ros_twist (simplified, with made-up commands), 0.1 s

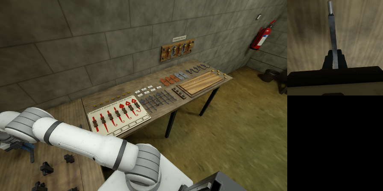R 665 348 68, -12 -5 -99, -19 -98 7, 12. Base. Camera -21 89 774, 48 -53 -70, -74 -67 0

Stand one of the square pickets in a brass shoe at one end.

twist: {linear: {x: -0.170, y: -0.122, z: 0.169}, angular: {x: -0.81, y: -0.09, z: -0.49}}
gripper: {position: 0.000}
cmd_vel: {linear: {x: 0.000, y: 0.000}, angular: {z: 0.00}}
